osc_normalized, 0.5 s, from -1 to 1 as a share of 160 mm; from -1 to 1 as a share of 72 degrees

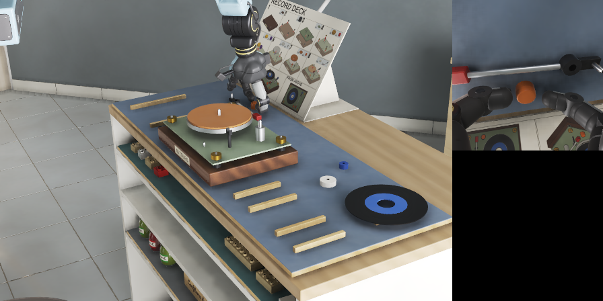R 785 236 23, 18 18 -97, -16 98 16, 36, tips 0 -31 158, 30 120 161, 0 28 160, -30 125 157. Base. Camera 290 -1661 795, 19 89 -42, 97 -22 -4

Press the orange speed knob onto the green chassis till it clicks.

[0.002, 0.002, -0.024, 0.000, 0.000, 0.000, 0.70, 0.000, 0.032, -0.002, 0.000, 0.000, 0.000, 0.000, -0.048, -0.001, 0.000, 0.000, 0.000, 0.000, 0.000, 0.000]
